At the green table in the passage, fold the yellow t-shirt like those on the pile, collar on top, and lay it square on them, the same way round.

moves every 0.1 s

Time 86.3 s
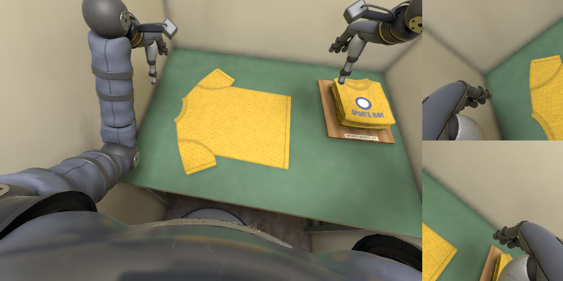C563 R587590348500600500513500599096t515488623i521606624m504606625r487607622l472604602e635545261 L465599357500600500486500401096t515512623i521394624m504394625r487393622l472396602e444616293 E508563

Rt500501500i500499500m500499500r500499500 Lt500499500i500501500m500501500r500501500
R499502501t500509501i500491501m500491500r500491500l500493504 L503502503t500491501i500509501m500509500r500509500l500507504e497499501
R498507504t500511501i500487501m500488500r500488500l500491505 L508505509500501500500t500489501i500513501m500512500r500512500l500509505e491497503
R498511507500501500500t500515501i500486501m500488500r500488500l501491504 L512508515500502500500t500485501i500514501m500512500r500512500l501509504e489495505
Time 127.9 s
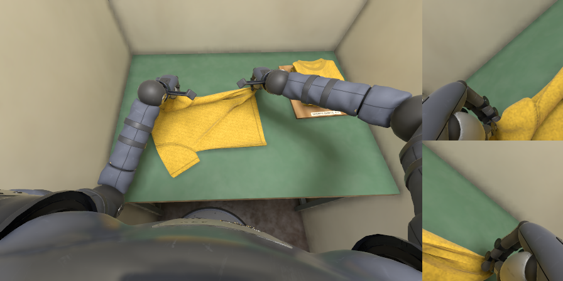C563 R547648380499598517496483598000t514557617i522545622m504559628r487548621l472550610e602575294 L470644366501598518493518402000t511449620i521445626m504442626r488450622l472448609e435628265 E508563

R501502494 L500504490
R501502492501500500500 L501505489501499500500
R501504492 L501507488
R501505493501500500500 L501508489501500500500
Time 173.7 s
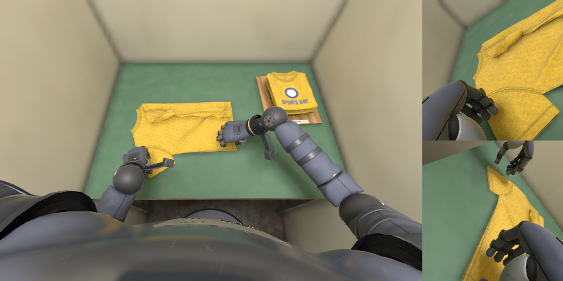C563 R522665326498599517400499496032t515523624i521570625m504570625r487571622l473573609e592619258 L446665305499600503535503406037t515479624i521427625m504427625r488427622l473424609e424619206 E507563

hold
hold
R498504499 L500505500
R497509499 L500509500
R496512498 L500512500
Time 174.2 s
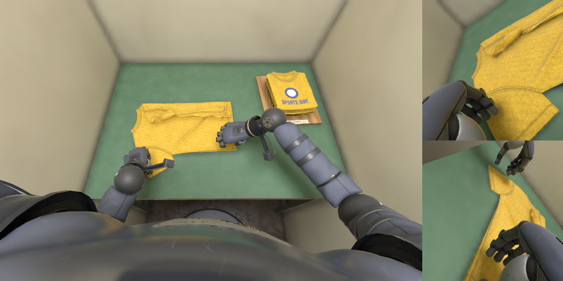C563 R522667326498599517400499496032t515523624i521570625m504570625r487571622l473573609e591620258 L446667306499600503535503406037t515479624i521427625m504427625r488427622l473424609e424619206 E507563

R496513498 L500513500
R496512498 L500513500
R497511499 L500512500
R499509499 L500509500
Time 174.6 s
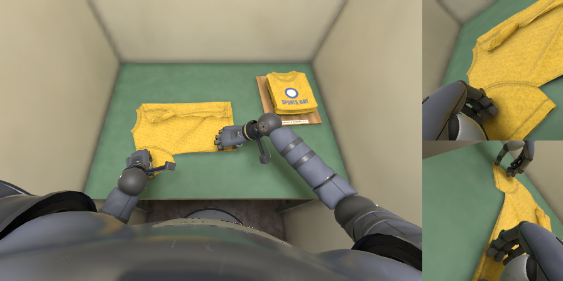C563 R520672325498599517400499496032t515523624i521570625m504570625r487571622l473573609e589621257 L446672306499600503535503406037t515479624i521427625m504427625r488427622l473424609e425619206 E507563

R500507500 L500506500
R500504500
Lt501497500r500505500l500505500
L500502500t501493499i500503500m500502500
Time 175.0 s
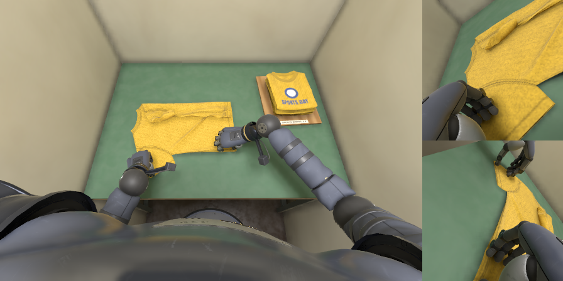C563 R520674326498598517400499496032t514523624i521570625m504570625r487571622l473573609e589621257 L446674306499600503535503406037t515479624i521427625m504427625r488427622l473424609e425619206 E507563

Lt501492499
Rr500498500l500498500 Lt501490499i500504500m500503500l500502500
R499502500t501506499i500497499m500499500r500494500l500494500 L499501501t501488498i500506499m500504499r500502500l500502500
Rt502513497i499493498m500497499r500495500 L499501502t501487497i500507499m500505499r500503500l500503500
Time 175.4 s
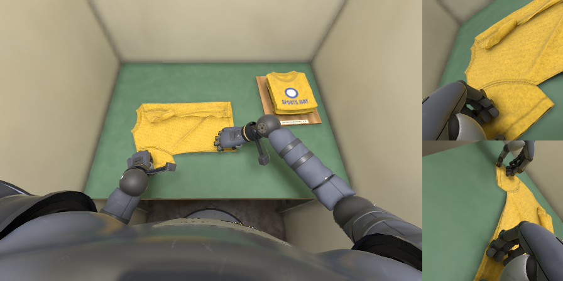C563 R520674325498598517400499496031t514523624i521570625m504570625r487568622l473571609e589621257 L446674306499600503535503406024t515470623i521432625m504430625r488432622l473430609e425619206 E507563

R498501500t503523493i499488497m500494498 L499501503t501489497i500507498m500506499r500504500l500504500
R498501500t504530489i499485496m500492498r500498500 L499500503t501491498i500507499l500504500
R498500500t503525490i500486496m500492498r500498500l500498500 L499500502t500495499m500504499r500503500l500504500
R498500500i500489497m500493499r500496500l500496500 L499500502t500496499i500504499m500504499r500503500
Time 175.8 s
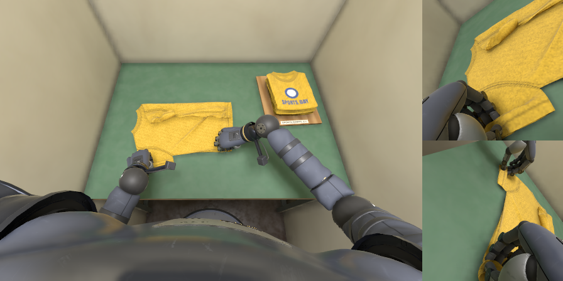C563 R519674325498599517400499496001t517546618i520559623m504563623r487565622l473567609e588621257 L445674307499600503535503406007t517458620i521439623m504435624r488436622l472434609e425620207 E507563

R498500500t501513495m500494499r500495500l500495500 L499500502t500496499i500504499m500504500r500504500l500503500
R498500500i499487496r500495500l500496500 L499500502t500495498i500505499m500504500
R498500500t501512495m500495499r500496500l500496500 L499500502t501492497i499506499m500504500r500502500l500502500
R498500500t501512495i500486496m500495499r500497500l500496500 L499500502t501488496i499508498m500505499r500502500l500503500
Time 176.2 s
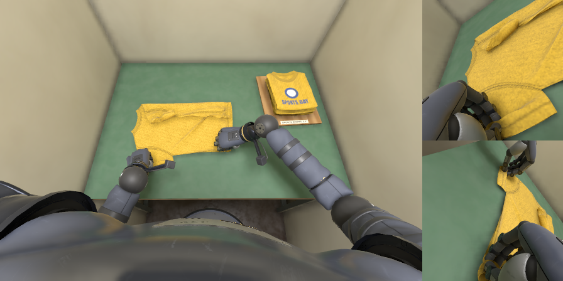C563 R518674325498599517400499496000t517547619i520560624m504559623r487559622l472561609e588621257 L445674308499600503535503406000t517456620i521442623m504440624r488440622l472438609e425620208 E507563

R498500500m500495499r500497500 L499500503t501486495i499509497m501505499r500503500
R497500500t501516492i500484494m500494498l500498500 L499500503t502483492i500513496m501505499r500503500l500503500
Rt502520490i499483493m500493497r500498500l500498500 L499500502t503479489i500516494m500506498r500503500l500503500
R498501500t502521489i498482493m501493497r500498500 L499501502t503478489i499517494m500506498r500503500l500503500
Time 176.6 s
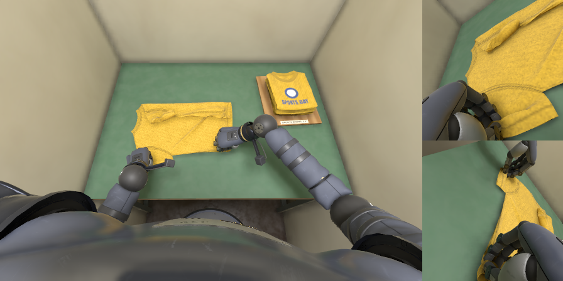C563 R517674325498599517400499496000t518546620i522559625m504557624r487556622l472558609e587622257 L445674309499600503535503406000t517454620i521442624m504444623r488443622l472441609e424620209 E507563

Lt503478488i498517493m500506498l500503500
Rt501521489i498481493m501493498r500498500l500499500 Lt503477488i498518493m501506498r500502500
Ri499480492l500499500 Lm500507497r500502500l500502500
Rt502522488m500493497l500498500 Lt504477487i501519492
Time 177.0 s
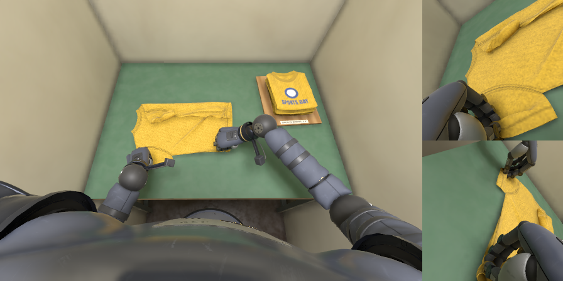C563 R517674325498599517400499496000t517546620i520559625m505556624r487554622l472556609e587622257 L445674309499600503535503406000t515454621i519441625m504445624r488446622l472444609e424621209 E507563

Rt503523488i500479492m500492497r500499500 Lt504476487i501520492r500502500
Rt503523488 Lm501507497l500501500
R500501500r500499500l500499500
Rt503524487i500478491m500492496r500498500l500498500 Lm501507497r500501500
Lt502476486l501501500
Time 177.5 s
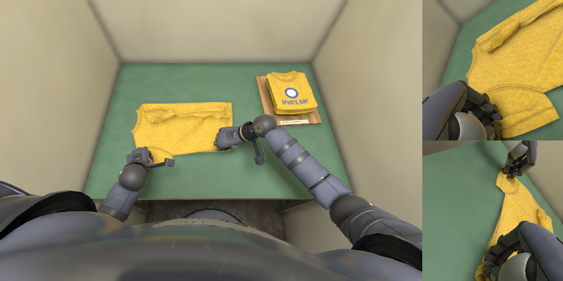C563 R517674325498598517400498496000t517546621i520559626m504554624r487552622l472553609e587622257 L444674309499600503535504406000t517454621i523442625m504446624r488448622l472446609e424621209 E507563

Rt503525487
Lt502475486
hold
R500498501i500477490r500499500 L500496503
R500494503t503525486m501492497 L500489506i497520492
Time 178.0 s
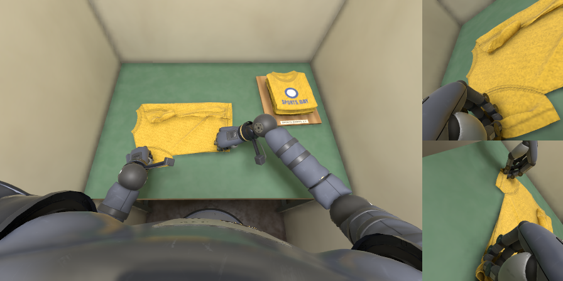C563 R517673326498599517400499496000t518548621i525558626m503552623r487551622l472553609e587621258 L444673310499600503535503406000t517453621i523442625m504446624r488448622l473446609e424621209 E507563

R500491505499501500500i498476490l500499500 L500484510499501500500
R500489506i492481492r500499500 L500482510499502500500
R500488506498501500500m501493497l500498500 L500481511499502499500i497520491m501507497r500501500l500501500e491503515
R500487507498501500500i497479491r500499500 L500480512499502499500e491504517
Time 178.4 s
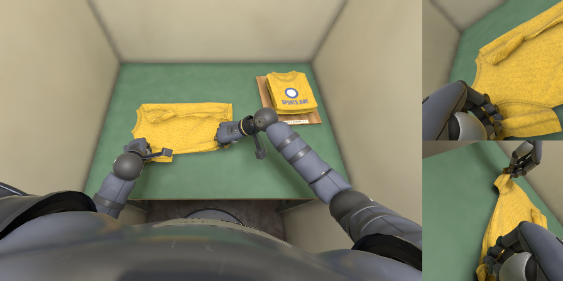C563 R517669328498599515400498497000t515552619i522557626m503552624r487550622l472552609e587620260 L444666314499600502533502406000t518454621i524442626m504446624r488449622l473447609e422622214 E507563

R500488508498501500500i498477490 L499480514499502500500t502475486e494505519
R500488509498501500500m502492497r500499500 L500481515499502500500i493519492m500507497e496505521
R501489509498501500500t504521488 L500482516499502500500m500507497
R501489510498501500500 L500483517498502500500
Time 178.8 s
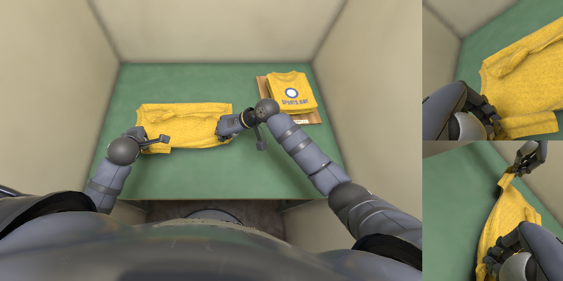C563 R517664331498599512400498499000t515552619i522557626m503553624r487549622l472551609e586619264 L444658320499600500530501405000t517453621i520441626m504447624r488449622l473447609e420624223 E507563

R500490511498502500500 L500485518498502499500t503475486i500522491
R499491511498502500500 L499487519499502499500r500501500
R500493511498501500500 L499489520499503500500
R501494512498501500500 L499490520499503500500l500501500
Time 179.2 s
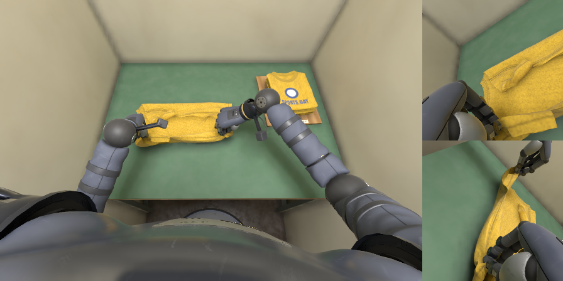C563 R517660336499600509400498501000t516552620i522557627m503553624r487549622l472551609e585617269 L444651329500600498526498403000t517452621i516441626m504447624r488450622l473447609e419626235 E507563

R500496513498502500500 L499494521498502500500
R500497513498502500500 L500497522498502499500m501508496
R500499513497501500500 L500500522499503499500
R500501513497501500500 L499502522499503500500
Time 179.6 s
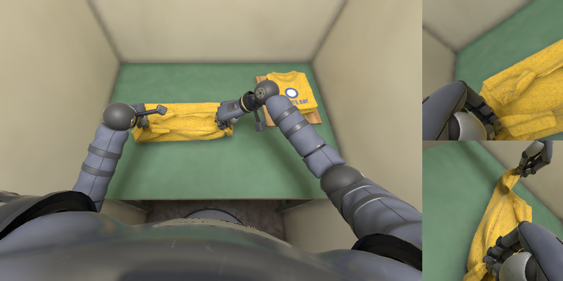C563 R517659341499600505400499503000t516552620i522557627m503553624r487549622l472551609e582615274 L444650337501600496523495403000t517452621i516441626m504447624r488450622l473448609e419627245 E507563

R500503513498502499500 L499504522499502500500
R501505514498502499500 L499507522499502499500
R500506514498501500500 L500510522499503499500
R500506513498501500500 L500511521499502500500
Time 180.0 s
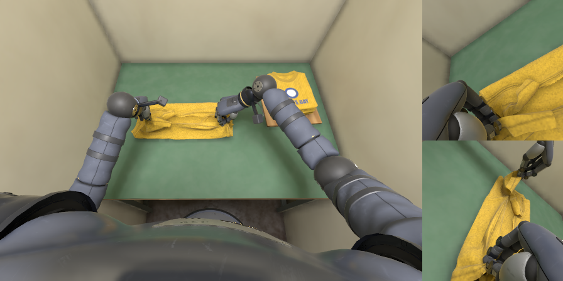C563 R517661348499600501400499506000t516552620i522557627m503553625r487549622l472551609e578612279 L444654348501600493519493402000t517452621i516441626m504447624r488450622l473448609e420626254 E507563

R500507513499502500500 L500513520499502500500
R500509512499502500500 L500515520499502500500
R500509511498501500500 L499515519499502500500
R499509512498501500500 L499515518
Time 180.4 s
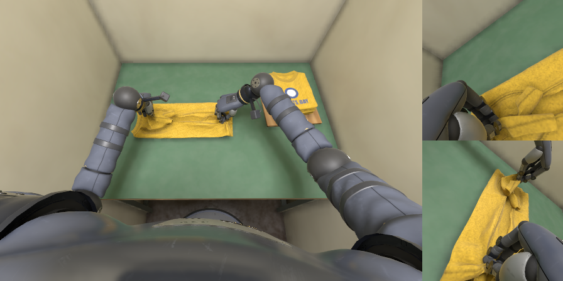C563 R517665353499600499400500508000t516552620i522558627m503553625r487549622l472551609e574610283 L443660357501600491516491402000t517452621i516441626m504447624r488450622l473448609e422626261 E507563

R499510511 L500516516500502499500
R500509510499501500500 L500516515
R500508508 L500514514500501500500
R500508508499501500500 L500513511499501500500
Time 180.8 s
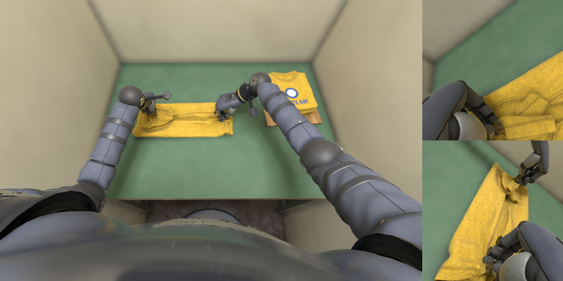C563 R517669357499600497400500509000t516552620i522558627m503553625r487549622l472551609e569607287 L443667363501599490514490401000t517452621i516441626m504447624r488450622l473448609e424625266 E507563

R500506505 L500508507
L500503503
hold
hold
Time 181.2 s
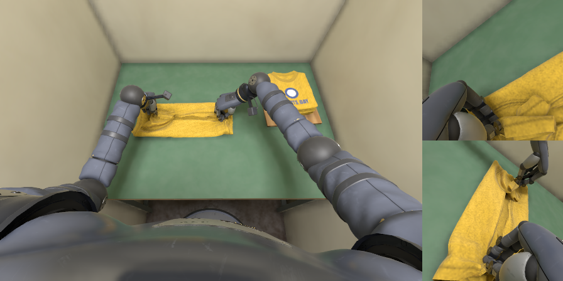C563 R517670358499600496400500509000t516552620i522558627m503553625r487549622l472551609e567605289 L443669365502599490513489401000t517452621i516441626m504447624r488450622l473448609e424624268 E507563

hold
hold
hold
R501503501 L500503501
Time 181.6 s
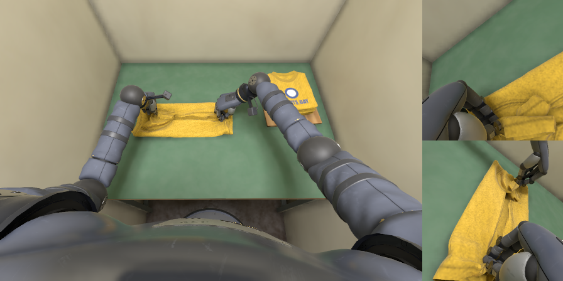C563 R517670358499600497400500509000t516552620i522558627m503553625r487549622l472551609e567605289 L443669365502599490514490401000t517452621i516441626m504447624r488450622l473448609e424624268 E507563

R502505501 L500505502
R501503501t502512493i498483492m501496497r500503500l500503500 L500503502t501484492i503518493m500504498r500497500l499497500
R501501501t500494501i499496497m501504499r500508500l501506500 Lt499502500i504506497m500497500r500492500l499492500
Rt500481505i499505500m501509501r500513501l500512500 Lt498515503i504498499m500492501r500491500l500491500
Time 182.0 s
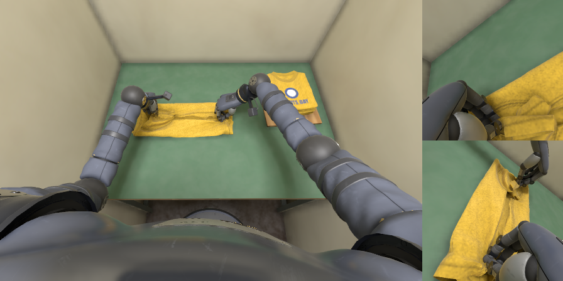C563 R518671359499600496400500509000t516552619i522559626m504554624r487553622l472555609e566605289 L443670365502599490513490401000t518453621i520440626m504446624r488445622l472443609e425624269 E507563

Rt499477505i499504499m501510501r500508500l500508500 Lt496518503i503497499m500490501r500492500l500493500
Rt498476505i499503499m500508501r500507500l500506500 Lt497517503i501496500r500493500l500493500
Rt499491501i500502499m500503500l500504500 Lt499507501m500497500r500496500
Rt500499500 Lt500501500
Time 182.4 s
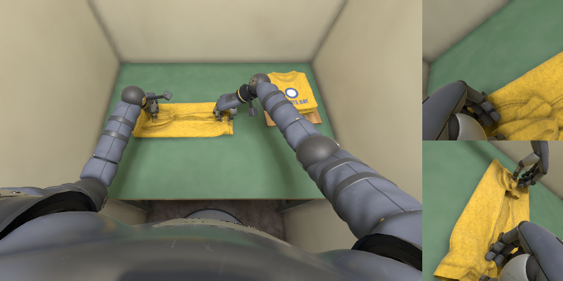C563 R518671359499600496400500510020t515528624i521563625m504563625r487562622l472563609e566605289 L443670365502599490513490401019t515471624i521437625m504437625r488438622l472435609e425624269 E507563

Rt500498500i500504500m500504500r500506500l500507500 Lt500503500i500496500m500496500r500495500l501495500
R502500500t500495500i500506500m500506500r500507500l500508500 Lt500505500i500493500m500494500r500493500l501493500
R503500500t500496500i500504500m500504500r500505500l500505500 Lt500504500i500496500m500496500r500495500l500495500
R502498500t500496500i500504500m500504500r500504500l500504500 L500498500t500505500i500495500m500495500r500494500l500495500
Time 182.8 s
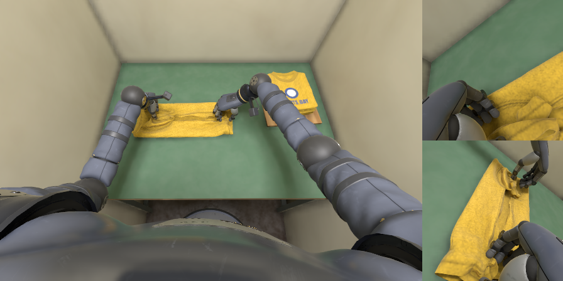C563 R518672359499600496400500510027t515525624i521568625m504568625r487568622l472571609e567605289 L443670365502599490514490401027t515474624i521432625m504432625r488432622l473429609e425624269 E507563

R501495500 L500495500
R500491500 L500490500
R500486499 L500486500500501500500l500499500
R500483498501500500500 L501484500501504500500
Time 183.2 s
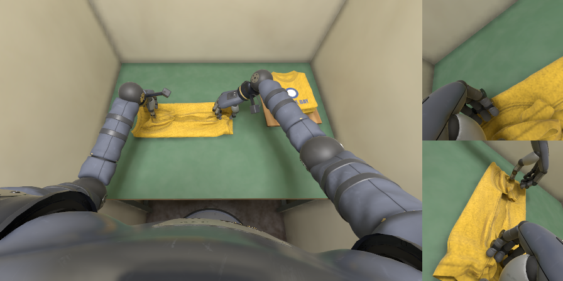C563 R519667359499600497400500510031t515523624i521570625m504570625r487570622l472572609e568605289 L443665365501599490512490401033t515477624i521429625m504429625r488428622l473427609e424624269 E507563

R500482496 L502483499501508500500
R499480494502499500500 L504481498501511500500
R500477493503499500500 L505479499501513499500
R500476490503499500500 L507477498501515499500
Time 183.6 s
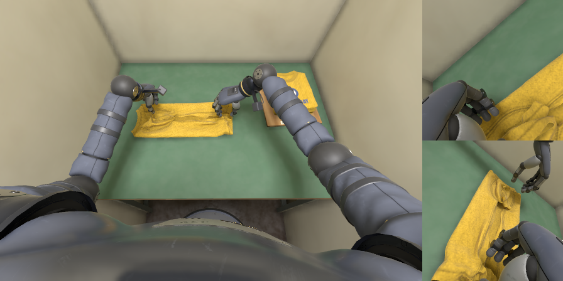C563 R518657356500600501400499508031t515523624i521570625m504570625r487570622l472572609e574607286 L445657365500600492495492400033t515477624i521429625m504429625r488428622l473426609e420622270 E507563

R500476488503499500500 L509476498502516499500
R500476485503499500500 L512477497502517499500
R500477482503499500500 L514478497502518499500
R500479480503499500500 L517480497502518499500
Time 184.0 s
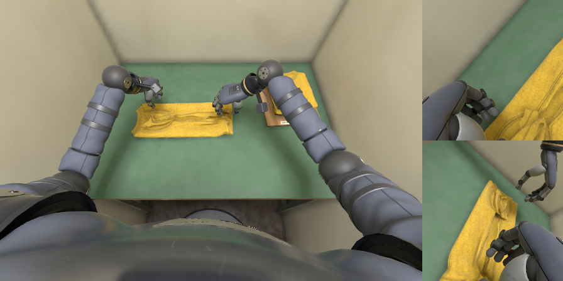C563 R518647349500600506400499507031t515523624i521570625m504570625r487570622l472572609e580609281 L450647364499600495469495405033t515477624i521429625m504429625r488428622l472426609e415619272 E507563

R500481479503499500500 L519482496502518499500
R500484478503499501500 L521485496502517499500
R501487477503499500500 L522488496502516499500
R502490477503499500500 L522490496502515499500
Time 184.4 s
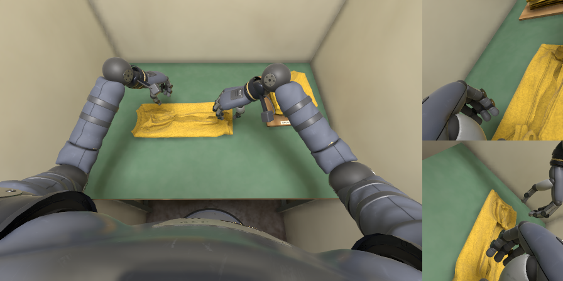C563 R518640340499599511400499506031t515523624i521570625m504570625r487570622l472572609e586612275 L460641362500600498446498416033t515477624i521429625m504429625r488428622l472426609e413617276 E507563

R501493478502499500500 L520492496502514500500
R501495481502499500500 L519495496501512500500
R500496484 L516496497501509499500
R500498491 L509498498500505499500
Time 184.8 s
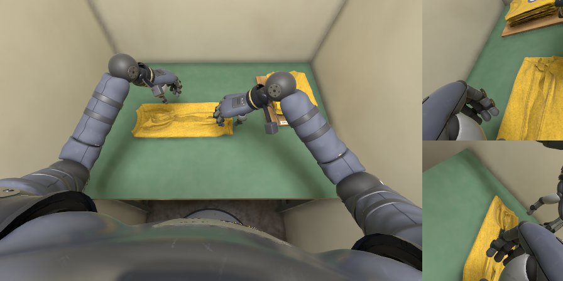C563 R519638332499599514400499504031t515523624i521570625m504570625r487570622l472572609e590614270 L467638361500600500433500426033t515477624i521429625m504429625r488428622l473426609e414616278 E507563

hold
R500500500
hold
L500500500 B501500500
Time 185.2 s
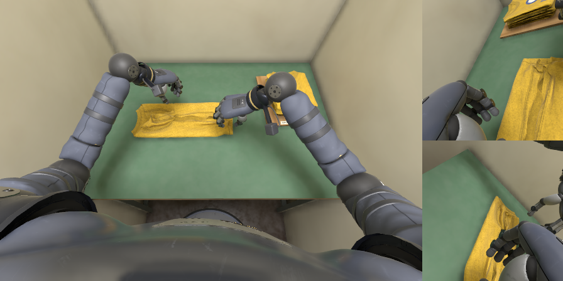C563 R519638332499599513400499504031t515523624i521570625m504570625r487570622l472572609e591614269 L467638361500600500432500426033t515477624i521429625m504429625r488428622l472426609e414616279 E507563

B510500500
B524500500
B536500501
L501504506 B539500502
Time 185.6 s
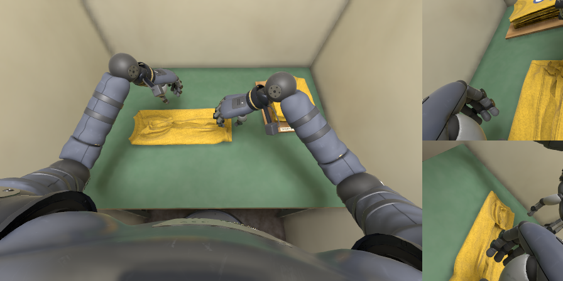C563 R519638332499599514400499504031t515523624i521570625m504570625r487570622l472572609e590614268 L467638361500600500433500426033t515477624i521429625m504429625r488428622l472426609e414616277 E507563

B531500502
B515500502
hold
R499496490502500500500
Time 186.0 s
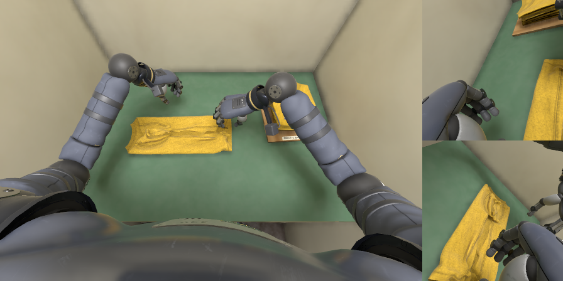C564 R519639330499599513400499504031t515523624i521570625m504570625r487570622l472572609e590614267 L467639359500600499433500426033t515477624i521429625m504429625r488428622l472426609e414616276 E507563

R499497492
hold
hold
hold
